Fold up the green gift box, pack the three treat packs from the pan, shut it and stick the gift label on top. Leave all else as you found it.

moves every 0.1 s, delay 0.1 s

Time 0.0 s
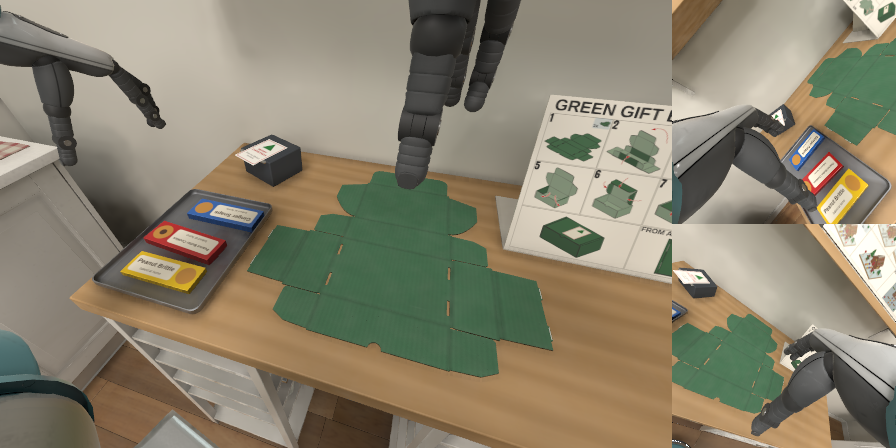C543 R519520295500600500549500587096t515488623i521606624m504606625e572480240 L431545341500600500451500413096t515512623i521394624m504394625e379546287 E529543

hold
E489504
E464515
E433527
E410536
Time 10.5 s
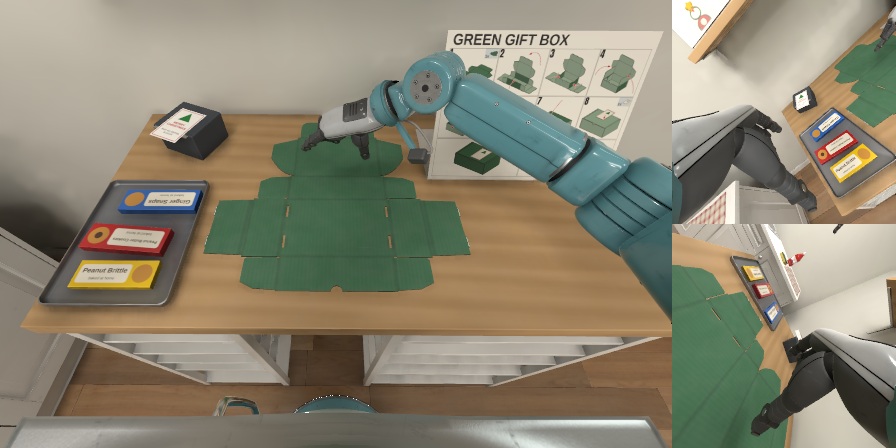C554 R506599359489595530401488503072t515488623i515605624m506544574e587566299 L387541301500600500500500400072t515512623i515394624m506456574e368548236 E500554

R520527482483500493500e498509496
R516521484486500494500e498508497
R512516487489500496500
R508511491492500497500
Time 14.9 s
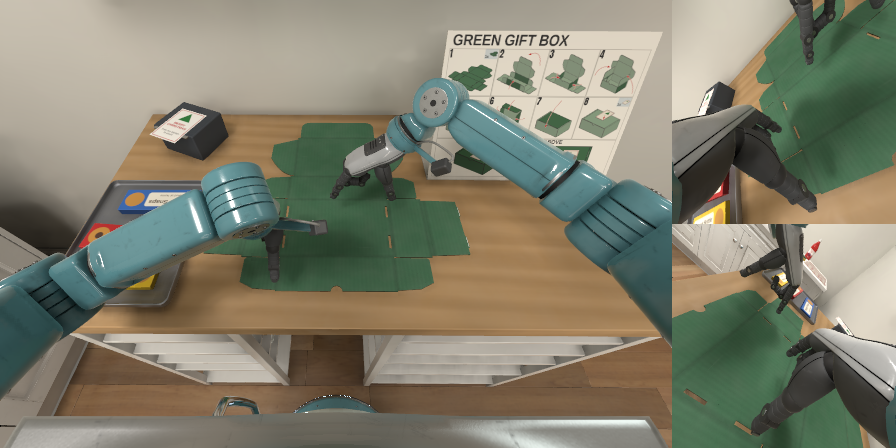C554 R516613348500600500400500504072t515488623i515605624m506544574e587570297 L479615318495599485516486402072t515512623i515394624m506456574e417586285 E500554

L532500491510507502500e521494515
L528499491510506502500e519493512
L524499491510506502500e517493510
L520500491508506501500e515494509
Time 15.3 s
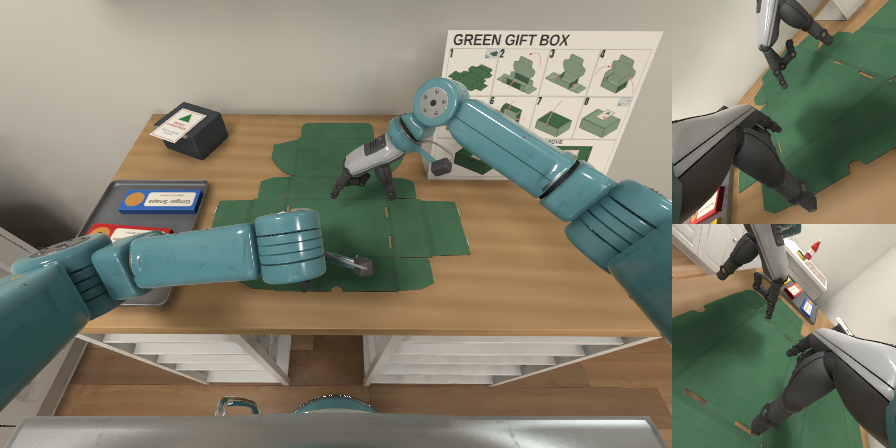C554 R516613348500600500400500504072t515488623i515605624m506544574e586570297 L491615315490600502507502400072t515512623i515394624m506456574e426584291 E500554

L516500493507505501500e512495508
L512499495506504501500e510495506
L509500495505503500500e507496504
L506500496503502500500e505497503
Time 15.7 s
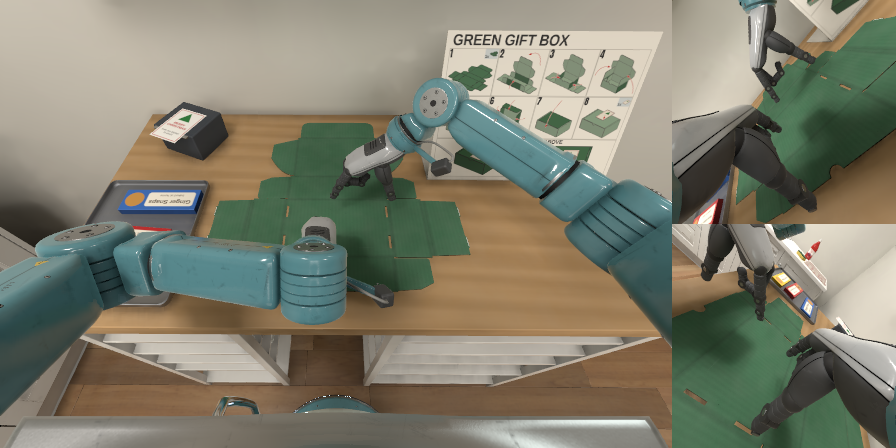C554 R516613348500600500400500504072t515488623i515605624m506544574e587570297 L496615312490599512501512401072t515512623i515394624m506456574e430582294 E500554

L503500498
L502500500
L501500500500500500500
L500500500
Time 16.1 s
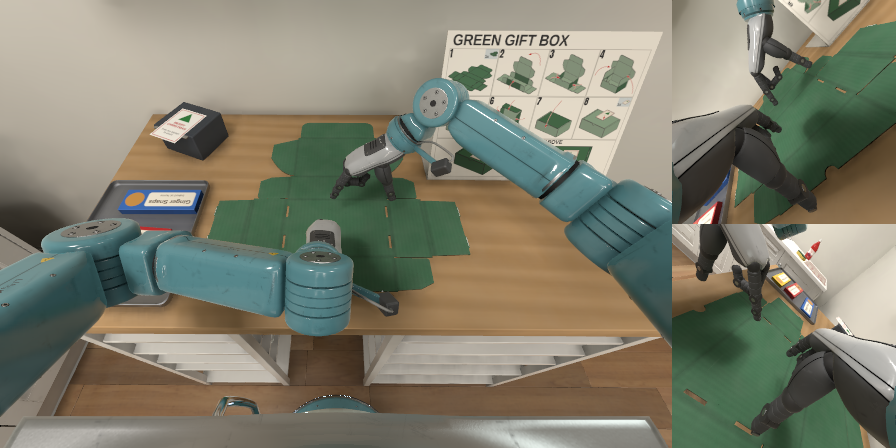C554 R516613348500600500400500504072t515488623i515605624m506544574e587570297 L497615312490599513500513401072t515512623i515394624m506456574e431581294 E500554

hold
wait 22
R500516498 L500502500t500496501i500503501
R500530497 L500504499t500491502i500509502
R501531498 L500506498t500489501i500511501
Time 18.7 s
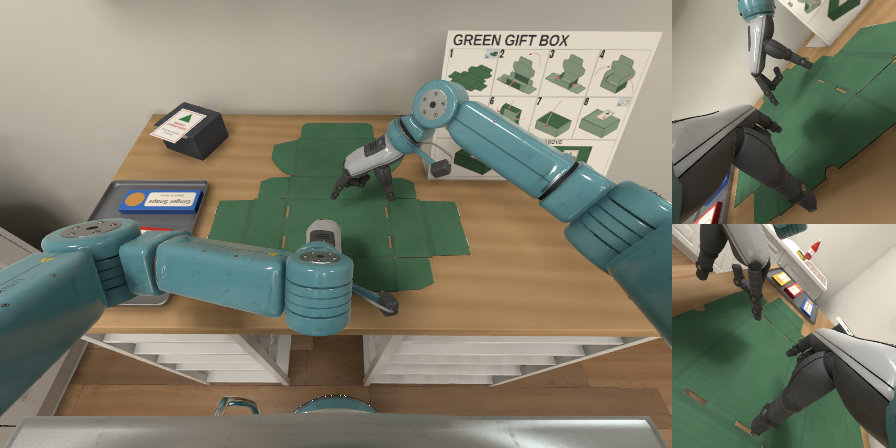C554 R516617348500600500400500504072t515488623i515605624m506544574e586573296 L497616312490599513500513401068t515510624i515396624m506456574e431582294 E500554

R501524499 L500505498t500488500i500512499
R500518499 L500505499t500490495i500511492
R500513500 L500505499t500490490i500512485
R500509500 L500506499t500489483i500511484
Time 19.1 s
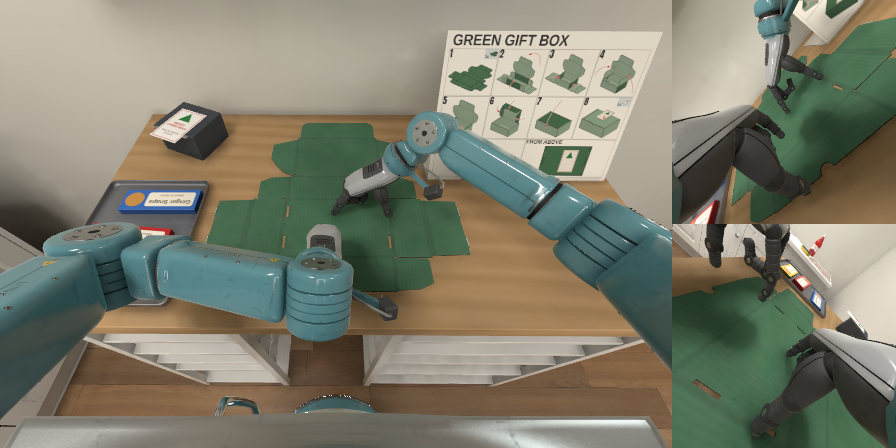C554 R516626348500600500400500504073t515487623i515605624m506544574e585576295 L497618311490599513500513401044t515494622i516415620m506456574e431583293 E500554

L500506499500501500500t500494489i500503492
Rt500502501 L499506500t500495492i500502496
L499505500t499498500i500501500
Rt500503501i500501500 L500505500t500493499i501507498m500500498
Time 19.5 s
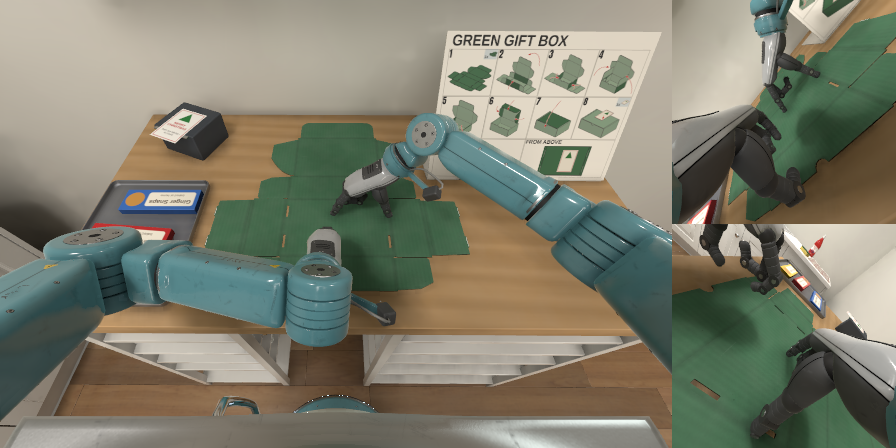C554 R516626348499600501400499504074t515486622i515605624m506544574e585576295 L497620311490599513499513401031t516485608i516422608m506456574e430584292 E500554

L500506500t500498499i500501499m500500499
Rt499504501 L500506499t501495497i501504498m500500498
L500505499t500502499i499497501m500500501
L500505500
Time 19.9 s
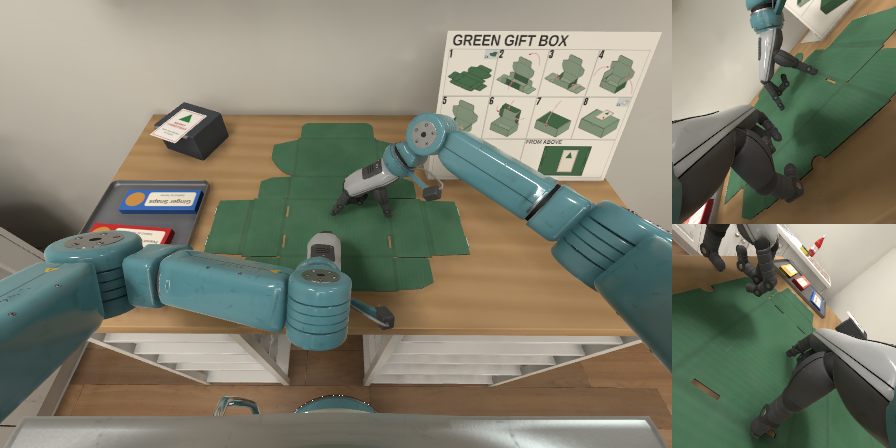C554 R516626348500600501400500504073t515486622i515605624m506544574e585576295 L497623310490599513499513401024t516480607i517426606m506456573e430585292 E500554

Rt499505502 L500505500t500503500
Rt500505502 L499506500i500499500
L500506500
L500505500
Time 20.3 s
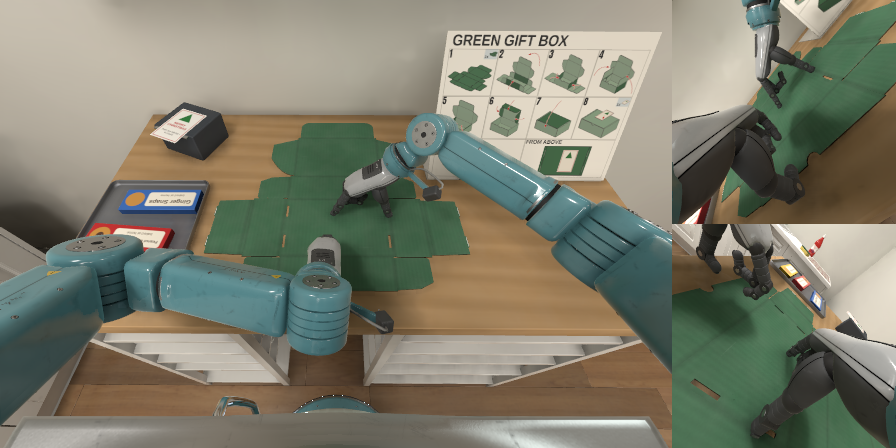C554 R516626348500600501400500504073t515487623i515605624m506544574e585576295 L497625310490599513499513401028t516483607i516423608m506456574e430586291 E500554

L500505499
Rt499505502
hold
hold
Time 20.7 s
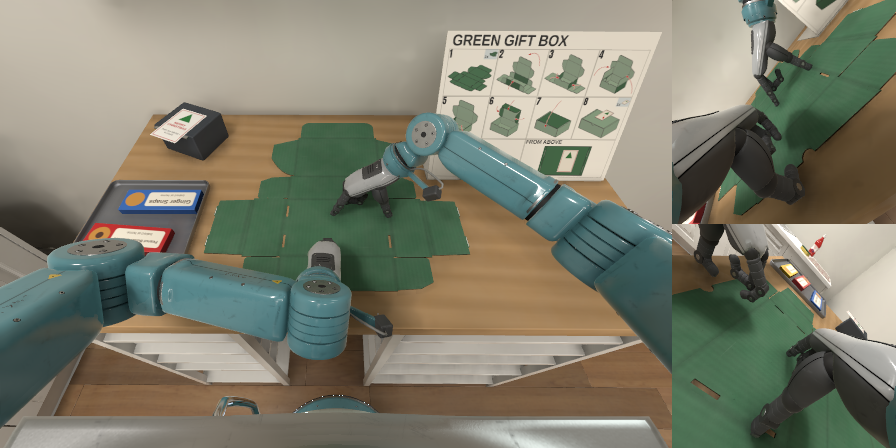C554 R516626348500600501400500504073t515487623i515605624m506544574e585576295 L497626309490599513499513401028t516483607i516423608m506456574e430586290 E500554

Ri500501499
Rt499505502
Rt500505502
hold
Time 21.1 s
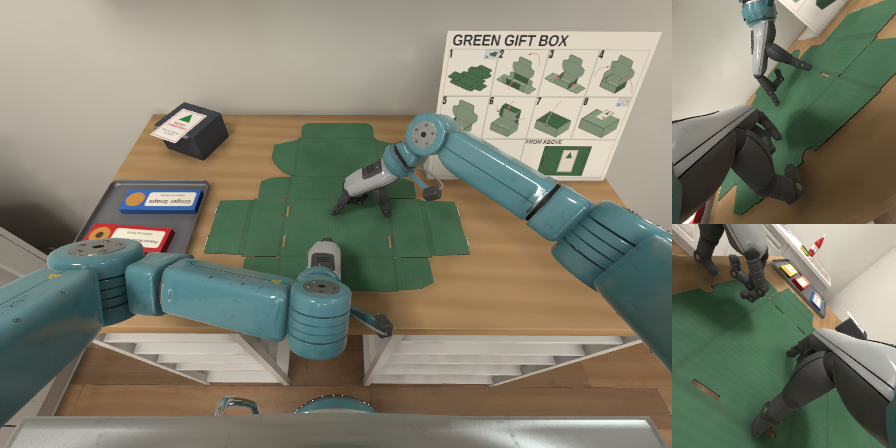C554 R516626348499600501400499504072t515487623i515604624m506544574e585576295 L497626309490599513499513401028t516483607i516423608m506456574e430586290 E500554

Ri500503499 L500501502
hold
Ri500503499
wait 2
R500510500t500506501 L500506501
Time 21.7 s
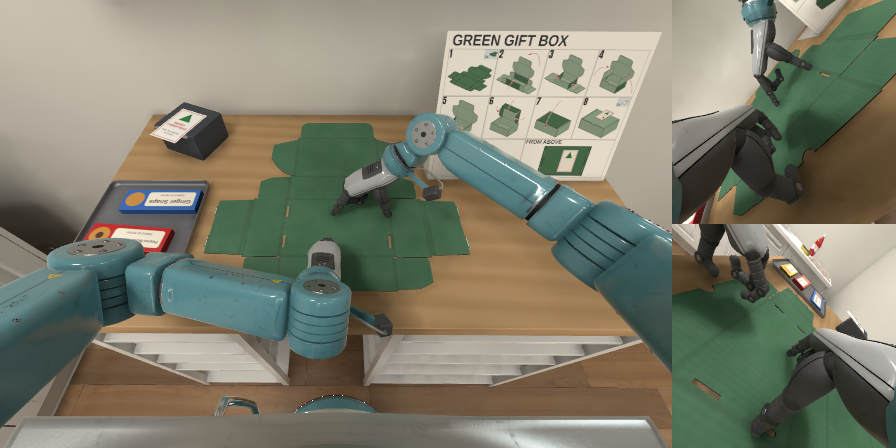C554 R516626348500600501400500504072t515488623i515606624m506544574e585576295 L497626310490599513499513401028t516483607i516423608m506456574e430586290 E500554

R500512500 L500511501e499501500
L500510502
L500505503
R500513499 L500503505
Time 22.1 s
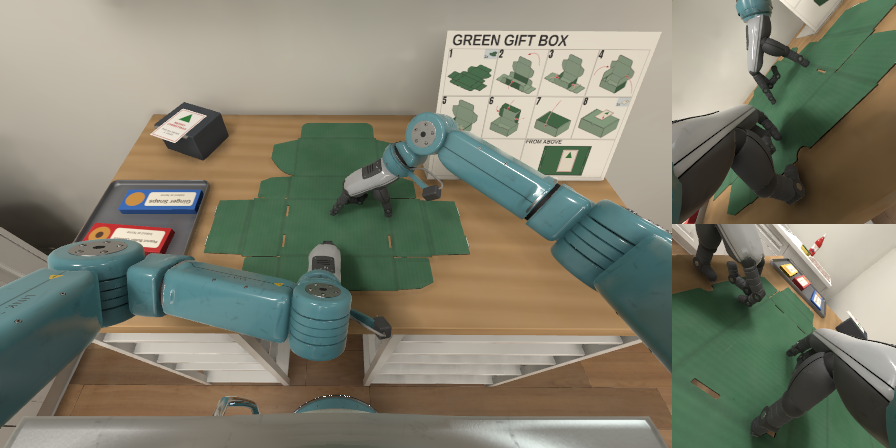C554 R516626348500600501400500504073t515487622i516606623m506544574e585576295 L497629310490599513499513401028t516483606i516423608m506456574e429586290 E500554

Rt499506502 L499502507
R500513498499500499500 L499502508
R500514497i500501500 L499502507
Rt500507502 L499499507501500500500
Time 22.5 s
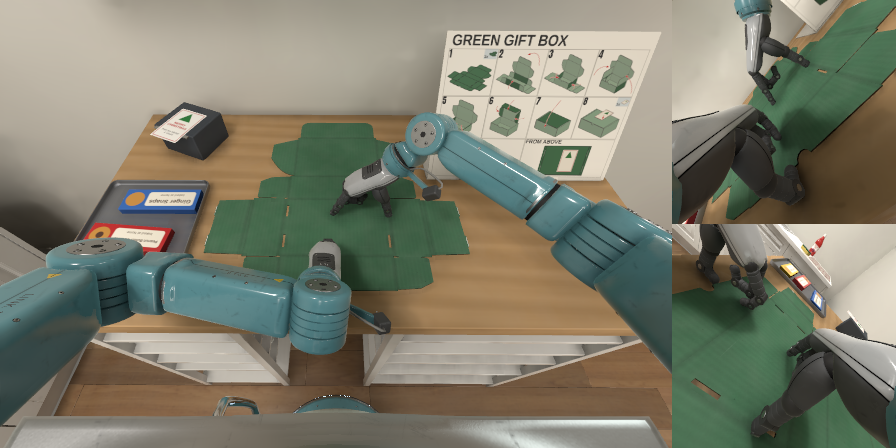C554 R516626348500600501400500504073t514487623i515607623m506544574e585576295 L497629311490599513499512401029t516484607i516423608m506456574e429586291 E500554

Ri501500500 L499497506
Rt502507502i502500500 L499497504
L500498501t500497499
R500513499 L500499497
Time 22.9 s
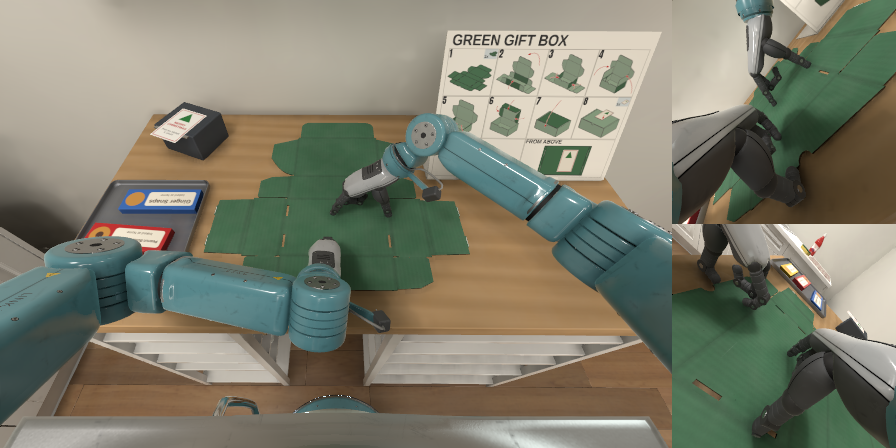C554 R516626348500600501400500504073t514487623i514607623m506544574e585576295 L497628312490599513498513401030t516485608i516423608m506456574e429586291 E500554

R500513500i502499501 L500500493
R500513500499500500500t502508503 L500502494
R500512500 L500504498
Ri501499500 L500504501t500501500
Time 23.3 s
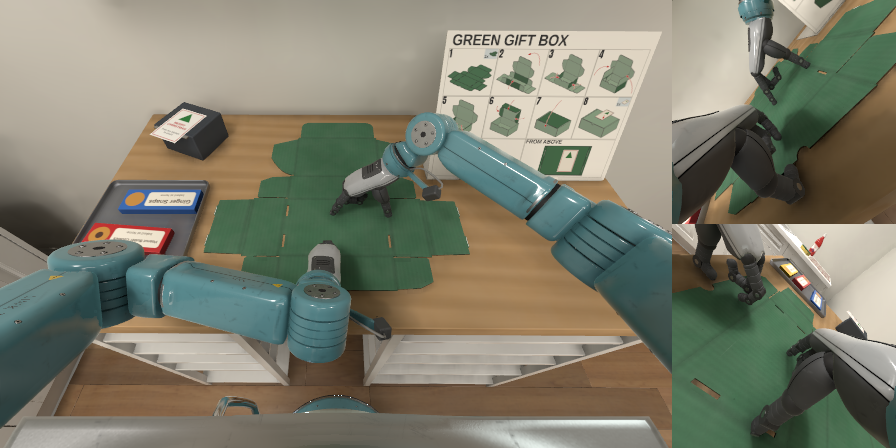C554 R516626348500600501400499504073t515487623i516606624m506544574e585576295 L497628309490599514499514401028t516482607i516423608m506456574e429587290 E500554

L500504503
hold
Rt500508502i500498500
Ri500497501
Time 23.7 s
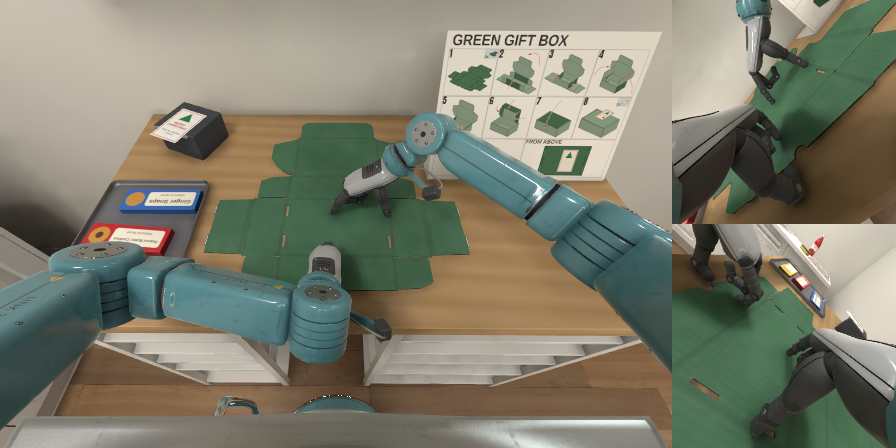C554 R516626348500600501400500504073t516487623i516606623m506544574e585576295 L498629309490599513499513401029t516483607i516423608m506456574e429587290 E500554

Ri500495501
Ri500493502
Rt500509502i500491503
Ri500489503 Lt501500500
Ri500488503
Rt500509502i500487503 L499503504
Rt499508502i500486504 L499503507
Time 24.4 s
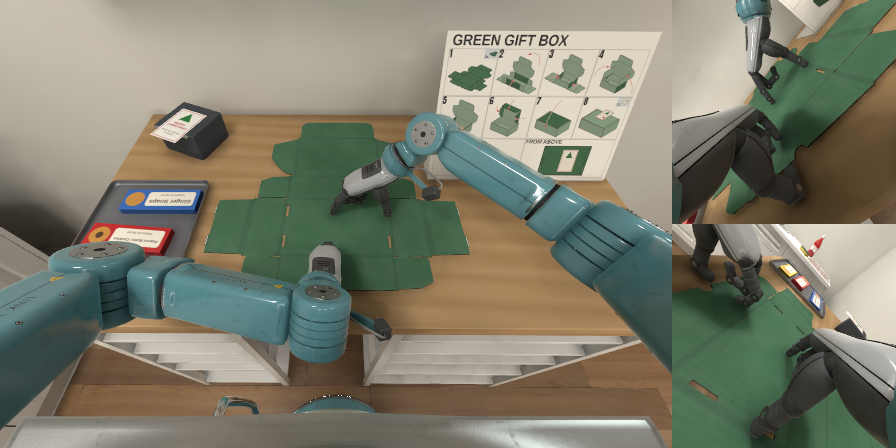C554 R516626348499600501400499504073t516486622i516605624m506544574e585576295 L498629309490599513499513401029t516483607i516423608m506456574e429587290 E500554

R503513499i500485504 L499503509
R503513498499500498500t499507501 L500503508
R503514497499500497500 L500502507
R502515497 L499502507
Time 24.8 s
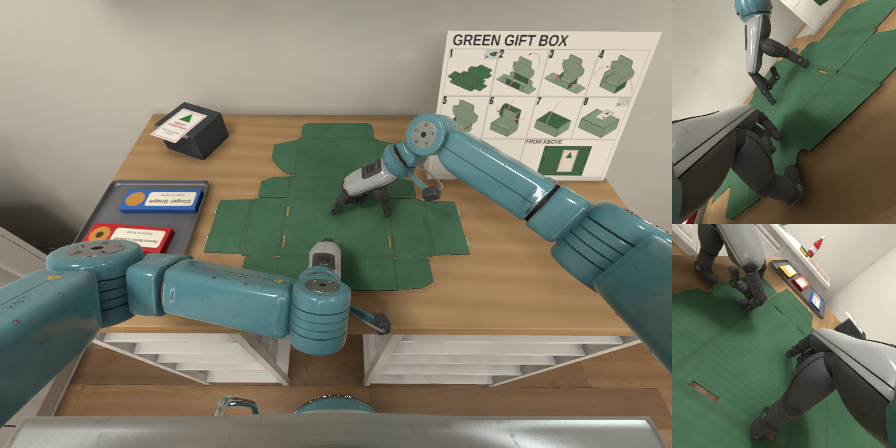C554 R516626348499600501400499504072t514487622i515603624m506544574e585576295 L498629311490599513498513401029t516484607i516423608m506456574e429586291 E500554

R502515497499499497500 L499500507
Rt501505501i502487503 L499497507e500495504
Rt502505501i503487503 L500496506
Lt500497499
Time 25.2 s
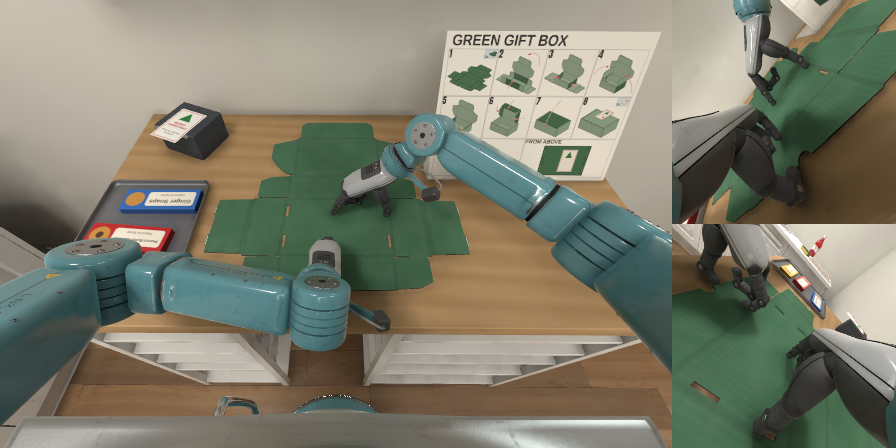C554 R515626348499600502400499504071t514488622i513603624m506544574e585576295 L497628312490599513498513401031t517486608i516423608m506456574e429585291 E500554

R503515498498500497500i504487503 L500499505t500496498
Rt502505501 Lt500495498
hold
Rt502505501
Ri504486503 Lt499495497
Rt503505501
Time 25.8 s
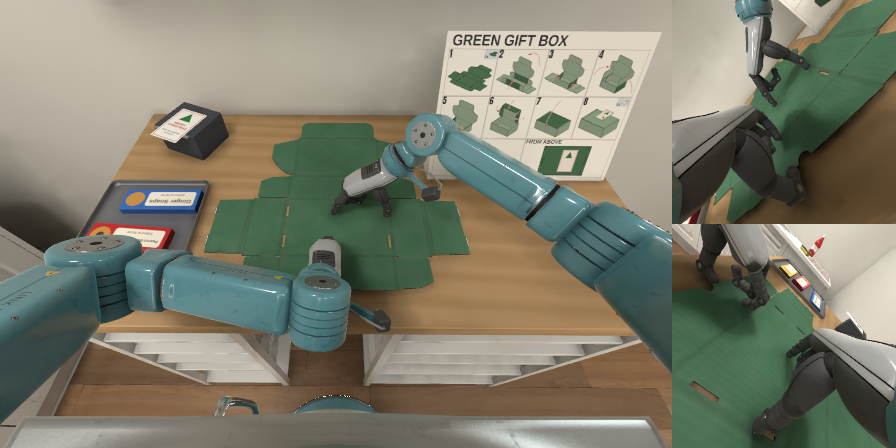C554 R516626348499600501400499504071t514488622i514604624m506544574e585576295 L497628312490599513498513401030t517485608i516423608m506456574e429585291 E500554

Lt499495497
hold
hold
Ri504486504
Lt499496497
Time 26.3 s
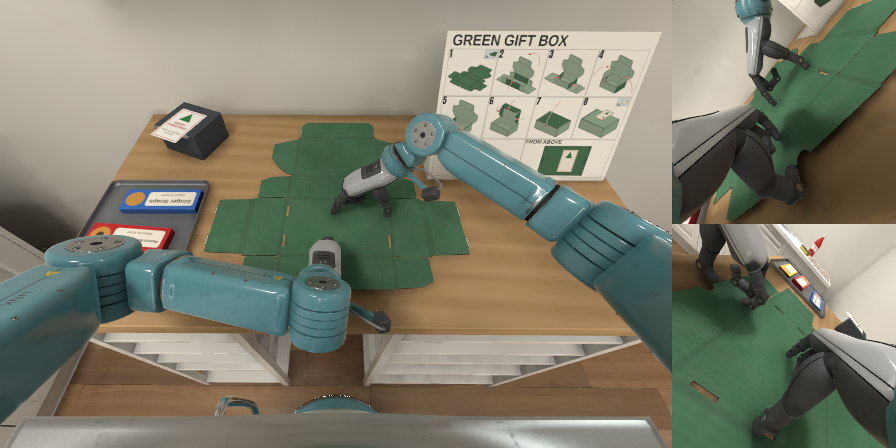C554 R516626348499600501400499504071t515488622i515604624m506544574e585576295 L498628312490599513498513401029t516483607i516423608m506456574e429585291 E500554

hold
Rt503504501
R502516496 L500497508t500496497
L500495508
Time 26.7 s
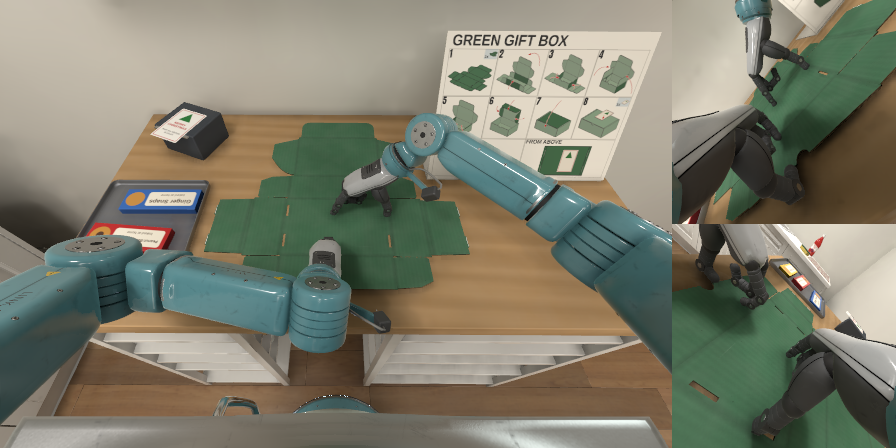C554 R516626348499600502400499505071t515488622i515603624m506544574e585576295 L498628312490599513498513401028t516483607i516423608m506456574e429585291 E500554

R502516495i505487503 L500492509
R503516495498499496500 L500490510
Rt504505501 L500487511
L500485513
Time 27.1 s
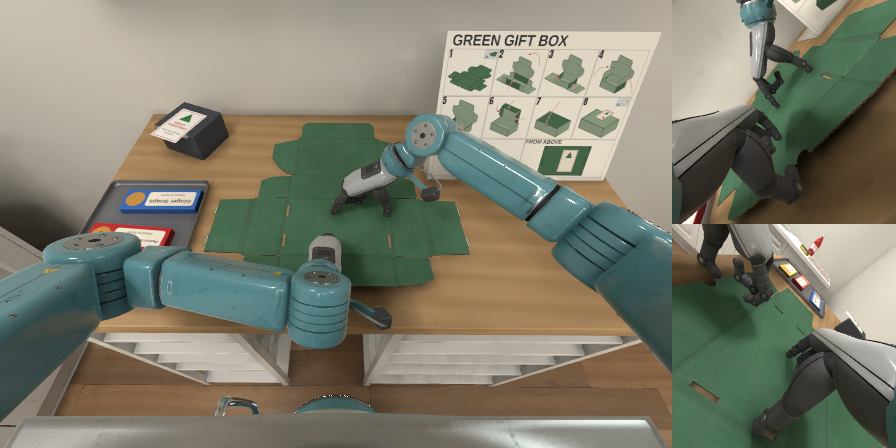C554 R516626348500600502400500505070t515488622i515604624m506544574e585576295 L498624312490599513498513401028t516483607i516423608m506456574e429584292 E500554

L500483516
R502516496498499497500t504504501 L500483518
R502516497 L500484521
R502515497498499498500 L500486524
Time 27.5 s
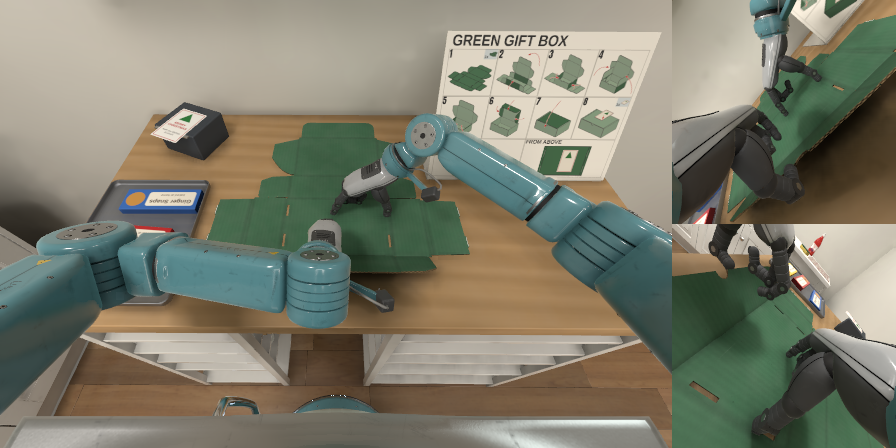C554 R516626349499600502400499505071t515488622i515603624m506544574e585576295 L498617317490599513498513401027t516482606i516423608m506456574e430581295 E500554

R503515497 L499488527t500498498e499487508
R503514498498499498500 L499492528e498487508
R503514498 L499496528t501501499
R503514498498500499500 L498500526
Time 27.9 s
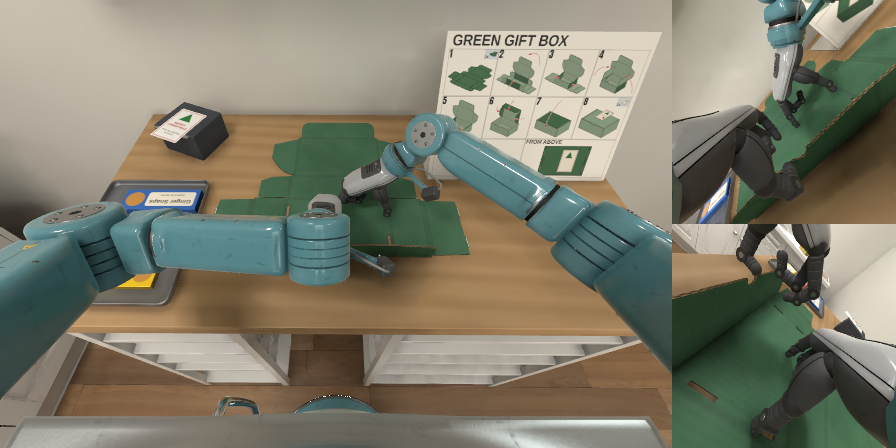C554 R515626348499600502400499505071t517488622i517603624m506544574e585576295 L498612326490599513498513401025t516479605i516423608m506456574e429576298 E500554

R503514498 L486507523t501503500
Rt501505501 L472515521t500503500
Ri501487503 L466515520t499503500
L469511520
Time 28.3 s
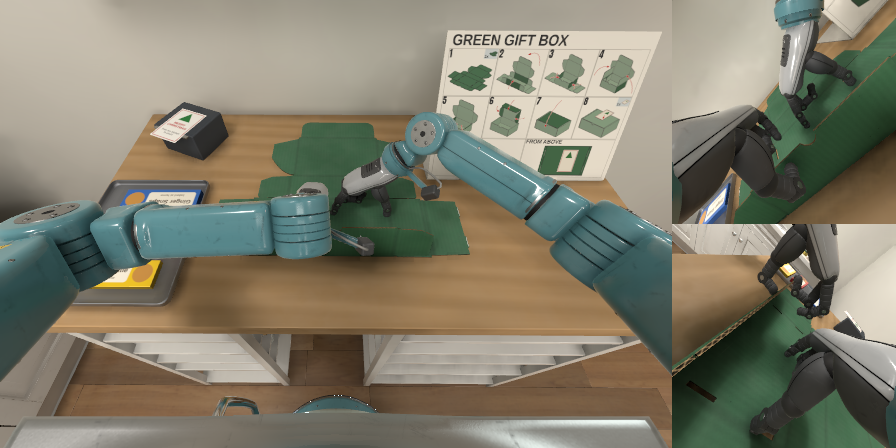C554 R515626349499600501400499505071t517488622i518603625m506544574e585576295 L489617334490599513498513401028t517482606i516423608m506456574e420576295 E500554

L479508519e481494496
Rt500505501i500487503 L487508516t498501499
L493506511
Lt498501499
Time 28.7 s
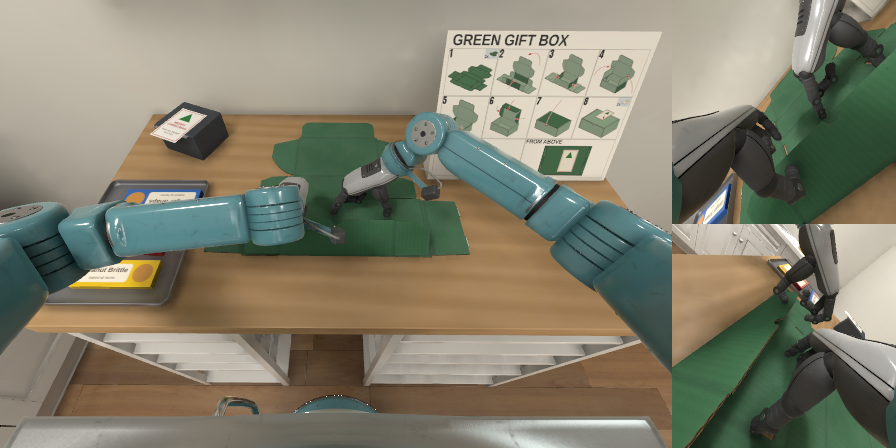C554 R515626349499600501400499505070t516488622i517602625m506544574e584576295 L483619340490599513498513401029t517484607i516423608m506456574e415574294 E500554

Rt500505501
Ri500488503
hold
Rt500505501i500488502 Lt498500499
hold
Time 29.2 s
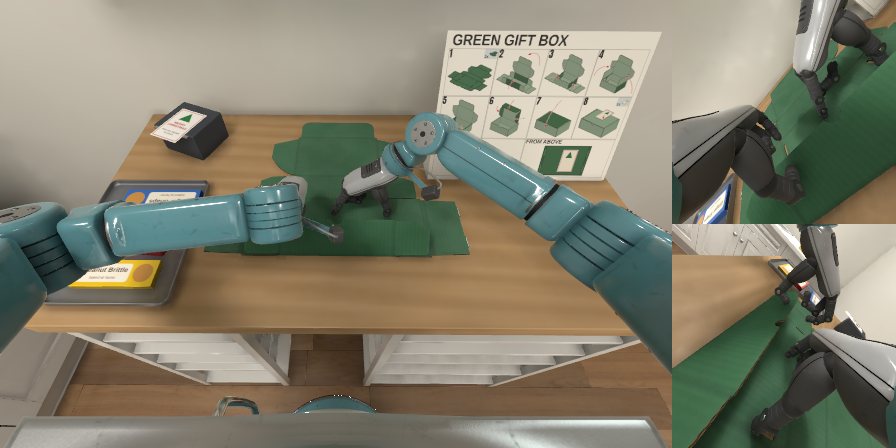C554 R515626348499600501400499505070t516488622i516602625m506544574e584576295 L483619340490599513499513401029t516484607i516423608m506456574e415574294 E500554

Ri500489502
Rt500505501
Ri500488503
hold
hold
